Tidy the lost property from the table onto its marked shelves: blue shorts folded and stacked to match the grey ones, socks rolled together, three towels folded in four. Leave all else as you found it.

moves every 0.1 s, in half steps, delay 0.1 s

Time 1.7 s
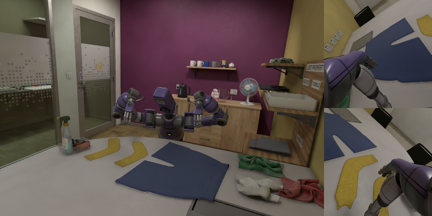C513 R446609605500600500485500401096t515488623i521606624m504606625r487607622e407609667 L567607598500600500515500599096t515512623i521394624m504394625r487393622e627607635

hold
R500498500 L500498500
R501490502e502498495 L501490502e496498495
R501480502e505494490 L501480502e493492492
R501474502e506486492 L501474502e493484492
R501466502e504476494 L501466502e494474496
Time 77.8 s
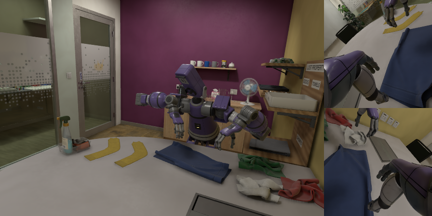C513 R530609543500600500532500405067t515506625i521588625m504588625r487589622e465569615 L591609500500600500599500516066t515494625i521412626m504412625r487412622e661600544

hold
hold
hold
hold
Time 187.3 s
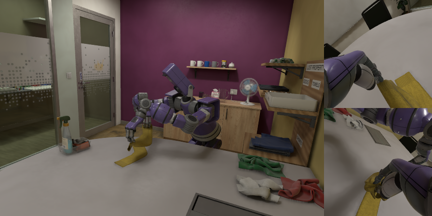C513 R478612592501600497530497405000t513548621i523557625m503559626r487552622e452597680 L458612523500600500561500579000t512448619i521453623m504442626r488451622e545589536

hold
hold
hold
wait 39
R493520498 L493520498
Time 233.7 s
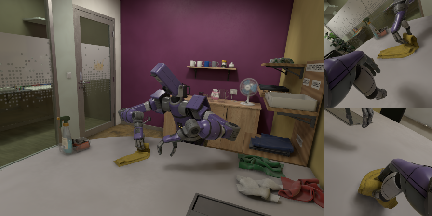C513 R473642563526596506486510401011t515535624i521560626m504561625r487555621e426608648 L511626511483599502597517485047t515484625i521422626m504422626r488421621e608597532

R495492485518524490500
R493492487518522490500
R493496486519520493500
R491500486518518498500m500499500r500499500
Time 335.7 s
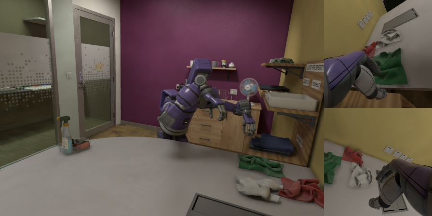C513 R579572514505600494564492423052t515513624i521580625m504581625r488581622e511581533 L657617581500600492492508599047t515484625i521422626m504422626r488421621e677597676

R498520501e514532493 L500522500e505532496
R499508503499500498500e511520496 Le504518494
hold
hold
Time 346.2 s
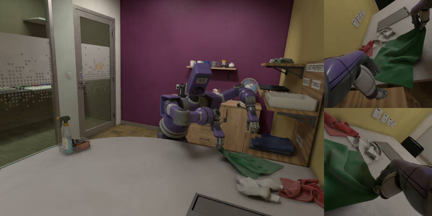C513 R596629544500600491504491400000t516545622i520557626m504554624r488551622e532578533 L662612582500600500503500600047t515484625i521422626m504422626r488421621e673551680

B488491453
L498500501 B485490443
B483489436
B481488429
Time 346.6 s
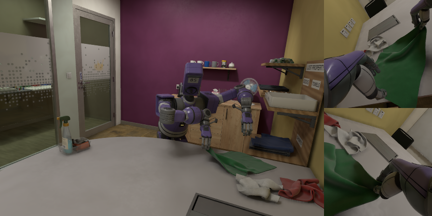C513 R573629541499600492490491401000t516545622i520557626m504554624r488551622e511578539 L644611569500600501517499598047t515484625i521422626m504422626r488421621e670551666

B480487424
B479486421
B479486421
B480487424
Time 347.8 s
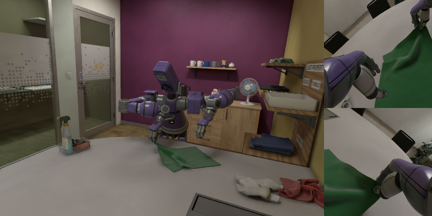C513 R492629562495600493440491421000t516545622i520557626m504554625r488551622e437578595 L567611549501600500566499575047t515484625i521422626m504422626r488421621e639551616

hold
hold
hold
hold
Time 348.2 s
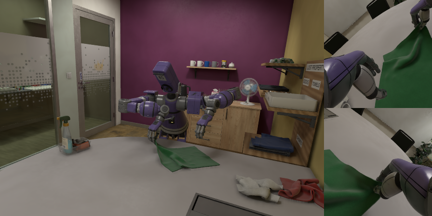C513 R492629562494600493439491421000t516545622i520557626m504554625r488551622e436578596 L567611549500600500566500575047t515484625i521422626m504422626r488421621e638551616

R495500498 L478508480500502500500i500501500r500501500
R492502494e493486505 L456518460500504500500
R487504494e489480506 L445524452500504500500
R488502496e494480506 L445524452498504501500t500499500m500501500
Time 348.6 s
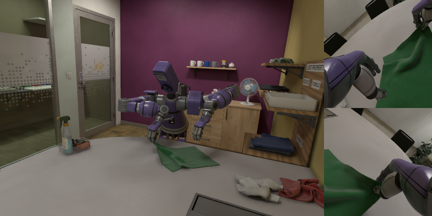C513 R491629561494600493439491421000t516545622i520557626m504554625r488551622e435577597 L561614544501600501568499574046t515484625i521423626m504422626r488422621e633547610

R490502497e494482506 L445522454498506501500
R489502493e494482506 L445522454499506503500i500501500r500501500
R489504493e489486506 L445524454501504502500
R490502495500498500500e494484506 L443524452498504501500
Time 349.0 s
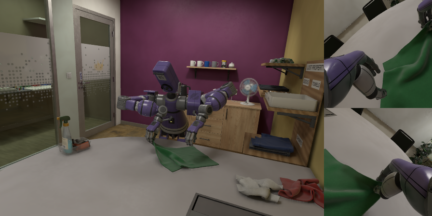C513 R488630560494600493439491421000t516545622i520557626m504554625r488551621e434573598 L549619534500600501570499571045t515483625i521423626m504423625r488423621e620542596

R490500495 L443522452498506501500e446516445
R488500496 L446522455498506501500e459532449
R490504495 L451536462500506500500e468548452
R489502493 L453540468498506501500e472550457
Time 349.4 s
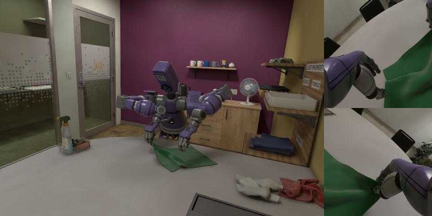C513 R486630559495600493440491420000t516545622i520557626m504554625r488551622e432572599 L537624524501600501573499568045t515483625i521424626m504423625r488423621e609546585

R490504495 L456544473498504501500e475558460
R490504495 L457546475500504500500e474562463
R490502495 L455548476500506500500e466560463
R490502495 L455546476500506500500e468562469
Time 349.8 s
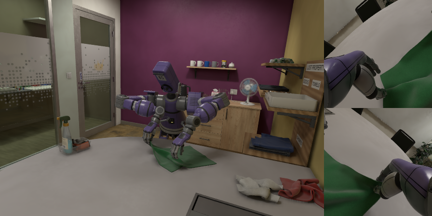C513 R484631558494600493440491420000t516545622i520557626m504554625r488551622e430572601 L528634519501600501576498565045t515483625i521424626m504423625r488423621e603558576

Re497500503 L455546476500506500500e465560472
R497500499 L460544478500506500500e462550477
L476526485e476530487
hold
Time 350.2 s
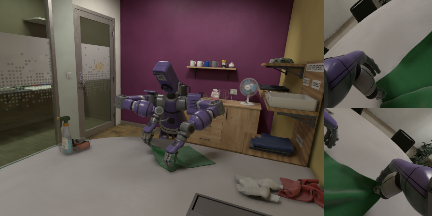C513 R483631558494600493440491420000t516545622i520557626m504554625r488551622e429572601 L519644514502600502579498562045t515483625i521424626m504423625r488423621e595570570

L499498498
hold
hold
hold
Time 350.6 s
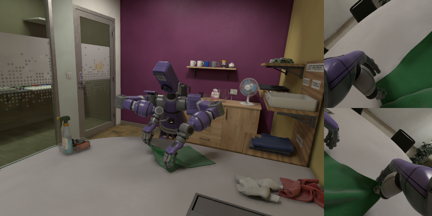C513 R483631558494600493440491420000t516545622i520557626m504554625r488551622e429572601 L518644514501600501579498562045t515483625i521424626m504423625r488423621e594572569

L520470508498496501500
L541440515498494501500
L553426517499494503500
L552434520501494502500
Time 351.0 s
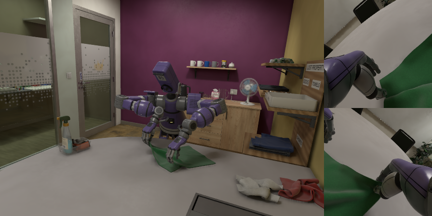C513 R483631558495600493440491420000t516545622i520557626m504554625r488551622e429572601 L524636515501600500577499564045t515483625i521424626m504423625r488423621e599568572

L555452525500490500500
L563470535500488500500
L567480540500488500500
L568480542502488499500
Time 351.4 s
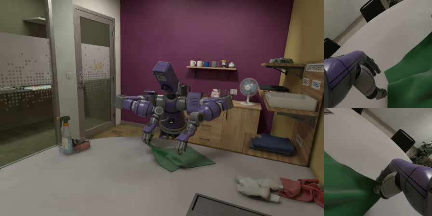C513 R483631558495600493440491420000t516545622i520557626m504554625r488551622e429572601 L536626521500600499572501570045t515483625i521424626m504423625r488423621e611562579

L567482540502488499500
L569482539502488499500e561514553
L566482538502490499500
L567482540502490499500
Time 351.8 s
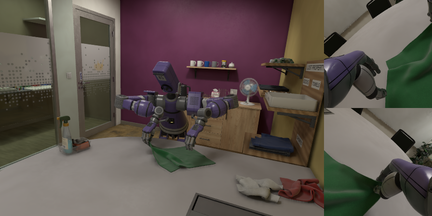C513 R483631558495600493440491420000t516545622i520557626m504554625r488551622e429572601 L551622530500600500565501576045t515483625i521424626m504423625r488423621e625562590

L567480540500488500500
L567480540500488500500
L569482539502488499500
L564484537502490499500
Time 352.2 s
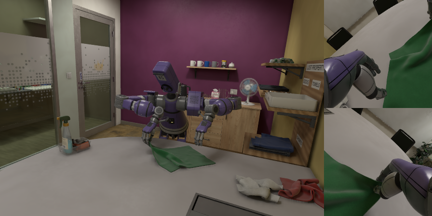C513 R483631558495600493440491420000t516545622i520557626m504554625r488551621e429572601 L566618538499600499559501581045t515483625i521424626m504423625r488423621e637567604

L538490523501494497500
L513496508
hold
hold
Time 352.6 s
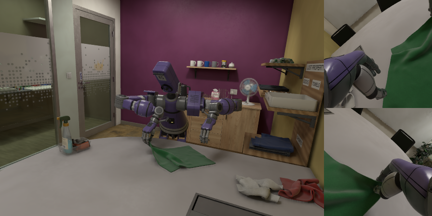C513 R483631558495600493440491420000t516545622i520557626m504554625r488551621e429572601 L573616542500600500555500583045t515483625i521424626m504423625r488423621e642572612

hold
L502500499
L506500498500498500500
L511498496500496500500
L520498495500494500500
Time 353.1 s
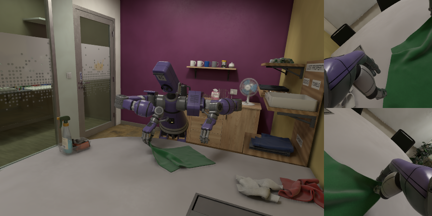C513 R483631558494600493440491420000t516545622i520557626m504554625r488551621e429572601 L573616542500600500555500584045t515483625i521424626m504423625r488423621e642572612

L528498494498494501500
L536500494498492501500
L540500492500488500500
L544500493500488500500
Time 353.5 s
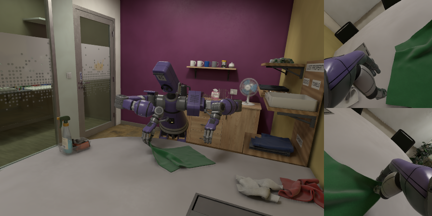C513 R483631558495600493440491420000t516545622i520557626m504554625r488551622e429572601 L579616541500600499551501586045t515483625i521424626m504423625r488423621e644574615

L546504492498488501500
L547508494499488503500
L547510494501488504500
L543514495501488504500e505524521
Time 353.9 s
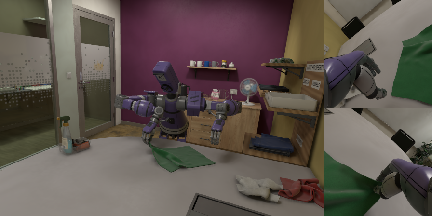C513 R483631558495600493440491420000t516545622i520557626m504554625r488551621e429572601 L588617539499600498543502590045t515483625i521424626m504423625r488423621e646578620

L536518494500490506500e504524518
L527522493501492508500
L516524492503494508500
L503526490503496509500
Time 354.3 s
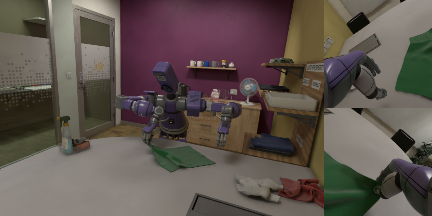C513 R483631558494600493440491420000t516545622i520557626m504554625r488551622e429573601 L596620538494600499536503593045t515483625i521424626m504423625r488423621e647583624

L491528486503500509500e497494491
L479530482503504509500e495480479
L465526478503508509500
L452520479503510508500
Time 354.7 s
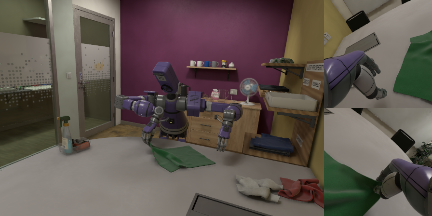C513 R483631558494600493440491420000t516545622i520557626m504554625r488551622e429572601 L594626535487599502535502594045t515483625i521424626m504423625r488423621e646581622

L443516478502514506500
L436510476499516504500
L432504475498518501500
L426496475497520499500
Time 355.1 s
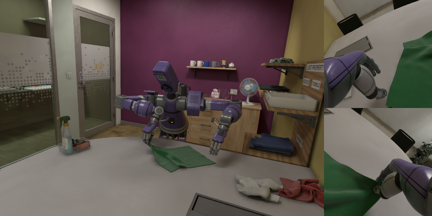C513 R483631558494600493440491420000t516545622i520557626m504554625r488551622e429572601 L583630531484598505544503590045t515483625i521424626m504423625r488423621e642574611

L426490477497520497500
L428488481496520495500
L433484484495518493500
L440482485495518493500
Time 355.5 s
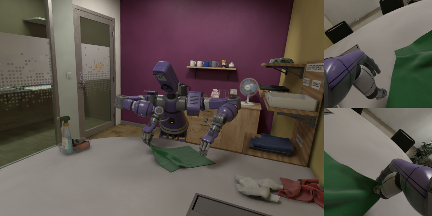C513 R483631558494600493440491420000t516545622i520557626m504554625r488551622e429572601 L567628526487599506557503582045t515483625i521424626m504423625r488423621e634566599

L447482487495516491500
L452482489495514491500
L457480492495512491500
L466484493495510491500
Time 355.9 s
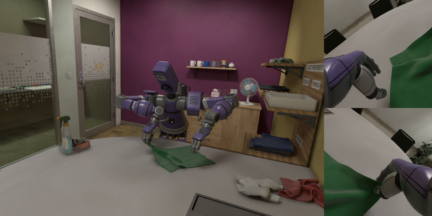C513 R483631558494600493440491420000t516545622i520557626m504554625r488551622e429572601 L555625523494600504567502574045t515483625i521424626m504423625r488423621e625561591

L472486493495508493500
L480490497496506495500
L487492498497506497500
hold
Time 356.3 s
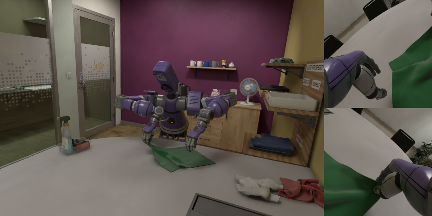C513 R483631558494600493440491420000t516545622i520557626m504554625r488551622e429572601 L549622522499600501572500570045t515483625i521424626m504423625r488423621e620557587

hold
hold
L471524489
L442546480502502499500
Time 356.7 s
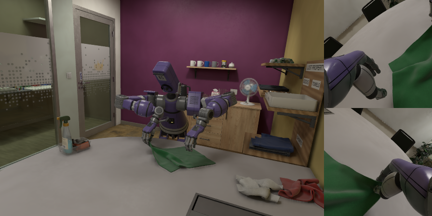C513 R483631558494600493440491420000t516545622i520557626m504554625r488551622e429572601 L548621521500600500573500569044t515483625i521424626m504423625r488423621e620557587

L427556475501504497500
L427556475499504498500
L429556479500504500500e438532456
L429554479e445556458
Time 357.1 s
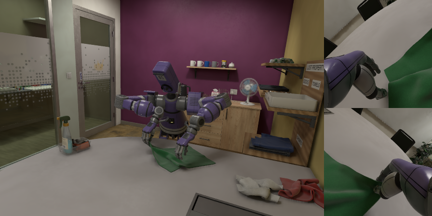C513 R483631558494600493440491420000t516545622i520557626m504554625r488551622e429572601 L533633517501600501575498567044t515483625i521424626m504423625r488423621e606559577

Re500502500 L435552478500502500500e449558465
L441548478500504500500e452558472
L456534484e471558483
L480516492e491542493
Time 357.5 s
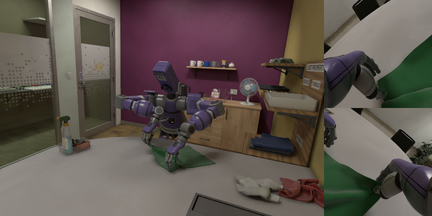C513 R483631558494600493440491420000t516545622i520557626m504554625r488551622e429572601 L519644512502600502576498565044t515483625i521424626m504423625r488423621e595570570

hold
L502498499
hold
hold
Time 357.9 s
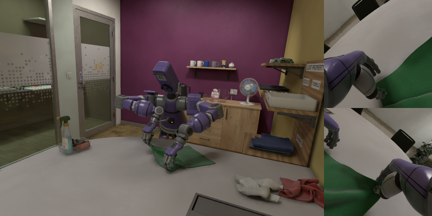C513 R483631558494600493440491420000t516545622i520557626m504554625r488551621e429572601 L518645512501600501576498565044t515483625i521424626m504423625r488423621e593576569

L500506500t500499500m500501500
L500512500i500501500r500501500
L500514500e497514497
L500514500e499518498
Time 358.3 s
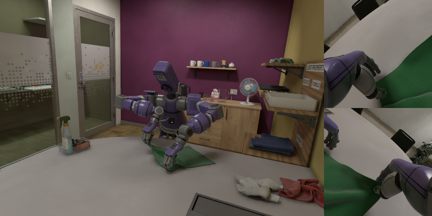C513 R483631558494600493440491420000t516545622i520557626m504554625r488551621e429572601 L518647512501600501576498565043t515483625i521424626m504424625r488423621e593576569

L500514500e499520498
L500514500t500499500e503516501
L500514500499500498500e497514499
L500512500t500497500i500503500m500503500r500502500e497514499
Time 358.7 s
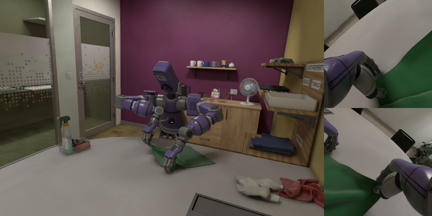C513 R483631558494600493440491420000t516545622i520557626m504554625r488551622e429572601 L518649512502600501576498565043t515482625i521425626m504424625r488424621e594580569

L501508502t500495499i500504499m500502499r500507500
L503504503t500497500i500503500m500502500r500502500
Lt500495499i500503499r500505500
L503502503t501484497i500509498m500505499r500504500
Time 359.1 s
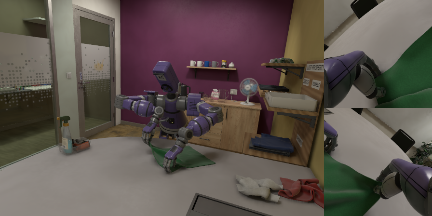C513 R483631558494600493440491420000t516545622i520557626m504554625r488551621e429572601 L518650512502600501576497565037t515479624i521428625m504427625r488428621e594582569

L505502502t503469490i500517495m500510497r500505500
L505502502t504463485i499521493m500512496r500503500
L503500503t503473488i499517495m500511497r500504500
L503500503t502482492m500508499r500505500
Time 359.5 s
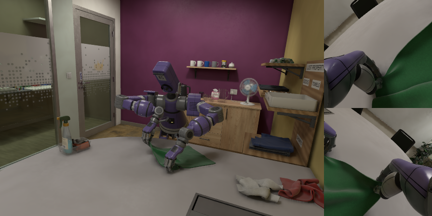C513 R483631558494600493440491420000t516545622i520557626m504554625r488551622e429572601 L519651513502600501576497565003t517456618i520440622m504436623r488433621e595581569

L503500503i500515496m500507499r500506500
L504502505t502482491i500516494m501508498r500505500
L504502505t502483492i500516495r500505500
L503502503t502482492m501508498
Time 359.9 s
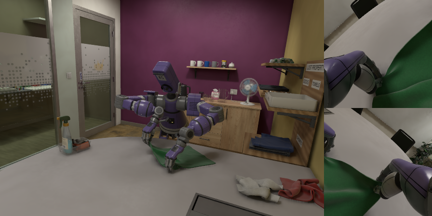C513 R483631558494600493440491420000t516545622i520557626m504554625r488551622e429572601 L520650513502600501576498565002t517456620i520440624m504439624r488440621e596581569

L505502502i500517494r500503500
L505502502t502478489i499519493m500510497r500503500
L503502503t502475487i499521492m500511496
L503502503t503474486i499522491r500502500
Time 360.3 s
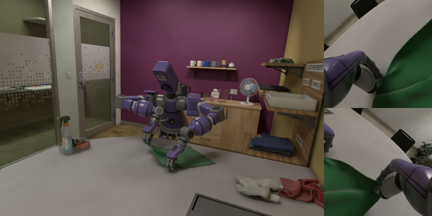C513 R483631558494600493440491420000t516545622i520557626m504554625r488551622e429572601 L520650514502600501576498565001t517457620i520441625m504440625r488444622e597581570

L505502502t503473485i500523490m501511495r500502500
L506502504t503472485m501512495r500502500
Li498524489
Lr500502500
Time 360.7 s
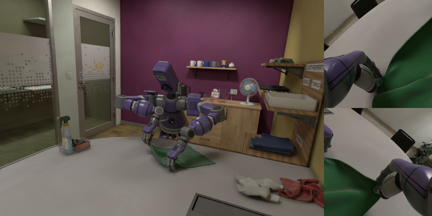C513 R483631558494600493440491420000t516545622i520557626m504554625r488551622e429572601 L521650515502600501576498565000t517455621i520441625m504442625r488446622e598581570

Lt503472484i500525489m501512495
L500500500i500526489
L500490500m500513494r500501500
L501480502501500502500
L501474504499500503500t503471483i500526488r500501500
L503470503t504470483r500501500
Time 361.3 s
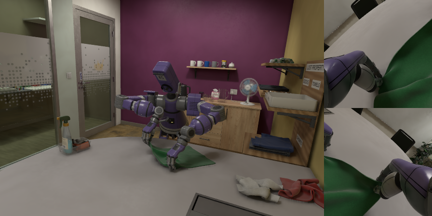C513 R483631558494600493440491420000t516545622i520557626m504554625r488551622e429572601 L521648515502600501576498565000t517456621i519441626m503444625r488448622e598579570

L504470501499500503500
L502474499499500503500m502511495
L500484500i499527488r500501500
hold
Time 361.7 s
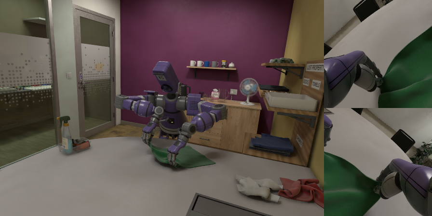C513 R483631558494600493440491420000t516545622i520557626m504554625r488551622e429572601 L522642515500600500576500565000t517455622i520441626m503445625r488449622e601577571

Lt503470482m501511494
Lt503469482i498527487m501512494r500501500
L500498500
R497490497501500497500 L504482501500496500500
R496476495503502497500 L510460503500490500500
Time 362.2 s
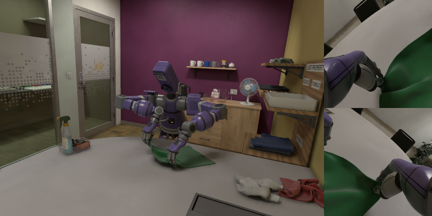C513 R483631558495600493440492420000t516545622i520557626m504554625r488551621e429572601 L522641515500600500576500565000t519456622i523441627m505445625r488451622e601576571

R494466494503504497500 L512446504500488500500
R494464494505502496500 L511442502500488500500i496528487e517476511
R494464494505502496500 L511442502500488500500
R495464493505504496500 L513442502500488500500
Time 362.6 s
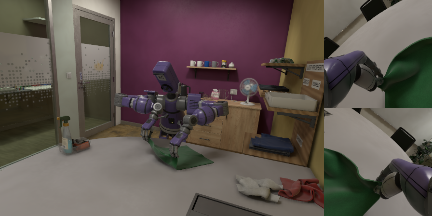C513 R482624556498600496439496421000t516545622i520557626m504554625r488551622e428570603 L524629516500600500570500571000t518454621i522442627m505448624r488451622e603571573

R494464494505504496500 L514440504500488500500t504476485r500501500
R494466494 L512442504502488499500m500505498
R499456492500496500500e502474506 L516438509498488501500
R507440491497488503500e506462506 L526434519494484502500r500498500
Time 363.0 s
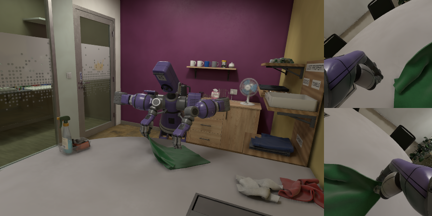C513 R480617555500600499437499422000t516545622i520557626m504554625r488551622e427566604 L527617516500600500563500577000t516449619i522445626m505451622r488451622e606565575

R513430493493484505500 L535430526492482503500t504476485m500506497
R513432493491482505500 L533432527493482505500
R512430492491482505500r500499500 L532430525493482505500t503480489i497522490m500504498
R512430492493482505500 L532432525493482505500t501488493i498517493m499502499e532484529
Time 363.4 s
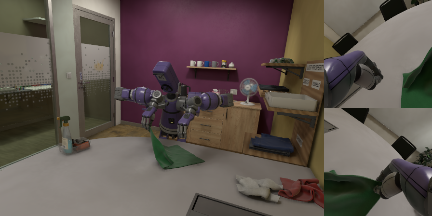C513 R483602553497600494447493415000t516545622i520557626m504554625r488551622e427559606 L534602521497600494552507585000t516449619i522445626m505452622r488450622e613559581

R514432493493482505500 L532432525493482505500t500495497i499512496m499499501
R512432492491482503500 L530434525493482505500t499503500i498507498m499497502
R504438488492480503500e495476517 L521438524492480503500t498509502i498502500m499496503
R492452484496480501500e490484519 L507454521496482501500
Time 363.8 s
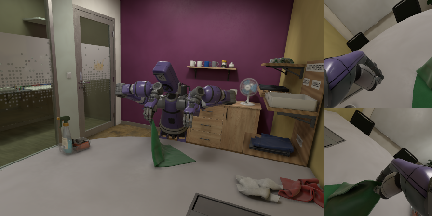C513 R485587551495599487460486410000t516545622i520557626m504554625r488550621e428553608 L541587526494599487540514591000t516452620i523446626m504451623r488449622e620554588

R486460479496482501500 L498460518498482501500m500497501
R484462478496482501500 L495462517497482499500t500501500i499502499
R484462480496482501500 L495460517497480499500t502485493i499510495m501504497
R487462481496482501500 L497462516498482501500t504472485i498518491m501508495
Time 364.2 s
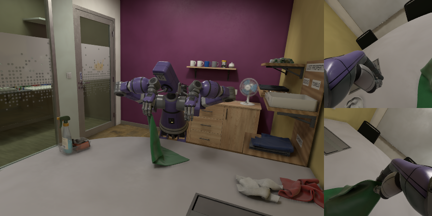C513 R482578547495599485473484405000t516545622i520557626m504554625r488550621e426551611 L541578530496599484527516595000t514458621i522448626m504448625r488449622e619549590

R491472486497486499500 L498472511498488501500t500509502i500498501m500499501
R495488493 Lt500509504i501498502m500501502
L500500500500498500500t501509503
R500500500498500501500
